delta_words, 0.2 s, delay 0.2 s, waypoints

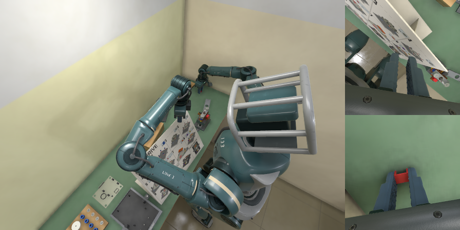R 208 944 946, 0 100 0, -66 0 -75, 19. L 25 627 452, 0 100 0, 5 0 100, 14. Base. Camera 958, -1 80 60, 100 1 0

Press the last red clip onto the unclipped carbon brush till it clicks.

R left 8 up 43 near 62 tipaway 0 close 19 L right 0 B500500500
